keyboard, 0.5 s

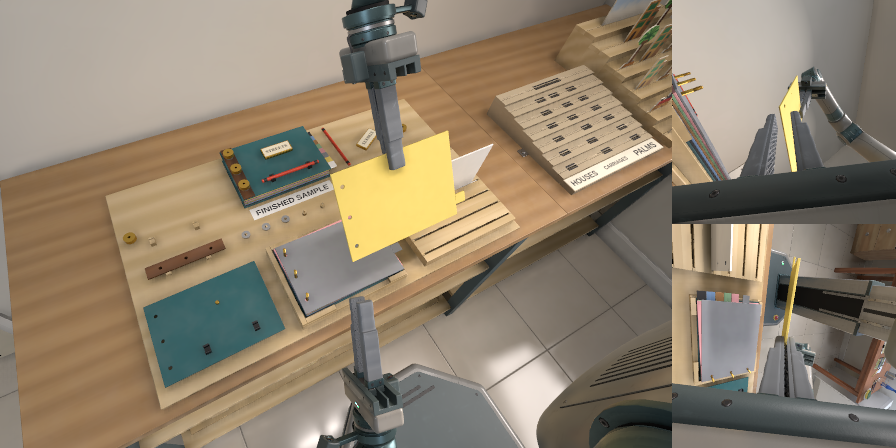R 113 414 381, 28 81 -52, 38 -59 -71, 2. L 73 557 200, -14 -56 82, 27 -82 -51, 20. Base. Camera 695, 5 84 53, 100 -6 0

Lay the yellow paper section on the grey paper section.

R> a12 f3 s23 k3 l2 x2 L> d2 r27 w16 i4 j2
